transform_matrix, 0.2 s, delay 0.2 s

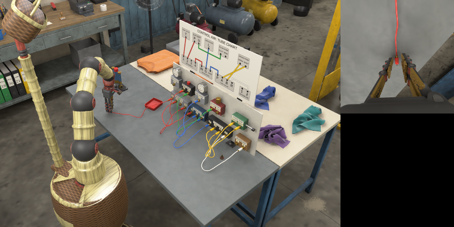R 555 425 42, -3 9 -100, -94 -33 0, 27. Base. Camera -584 -1046 1394, 61 50 -61, 62 -78 -2
matrix: 0.328 -0.944 -0.033 0.555 -0.940 -0.330 0.089 0.425 -0.095 0.002 -0.996 0.042; gripper: 0.027
base: 0.000 0.000 0.000

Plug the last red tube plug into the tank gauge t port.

matrix: 0.328 -0.944 -0.033 0.556 -0.940 -0.329 0.092 0.425 -0.097 0.001 -0.995 0.039
